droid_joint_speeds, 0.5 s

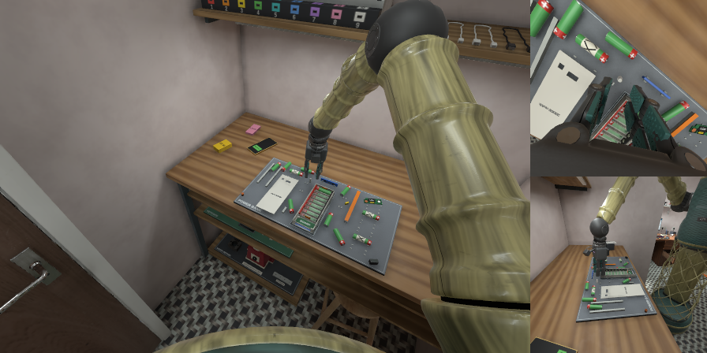R joints 115 5 2 78 -8 -35 17, 889 -261 89, 5 -2 -100, -25 -97 0, 33. Torso joints 793. Base. Camera 134 -7 796, 72 -5 -69, -7 -100 0

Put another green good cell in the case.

[-0.26, -0.05, 0.31, -0.56, -0.27, -0.38, -0.80, 0.31, 0.000, 0.000, 0.000, 0.000]
